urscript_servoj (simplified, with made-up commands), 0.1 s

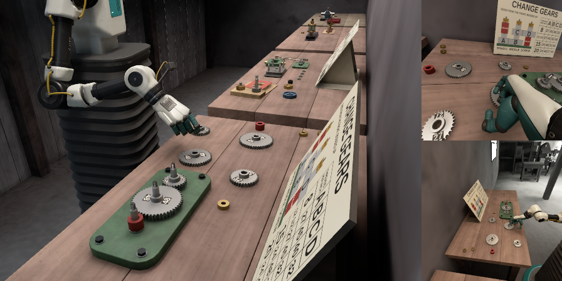R joints -12 20 120 7 -63 56, 420 -297 920, 26 35 -90, 81 -59 1, 25, tips 17 19 106, 16 75 108, 6 44 74, -10 40 66, -21 40 59. Torso joints 438. Base. Camera 709 -1219 1354, -21 87 -44, 97 22 -3
servoj([-0.2109, 0.3464, 2.0934, 0.1277, -1.1073, 0.9794])
rq_move(190)
set_thumb([0.017, 0.019, 0.106])
set_index([0.016, 0.075, 0.108])
set_middle([0.006, 0.044, 0.074])
set_ring([-0.010, 0.040, 0.066])
set_little([-0.021, 0.040, 0.059])
set_torso([0.438])
set_base([0.000, 0.000, 0.0000])

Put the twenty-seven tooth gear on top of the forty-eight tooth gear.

servoj([-0.1945, 0.3000, 2.1066, 0.2428, -1.1145, 0.7626])
rq_move(189)
set_thumb([0.016, 0.019, 0.107])
set_base([0.000, 0.000, -0.0001])
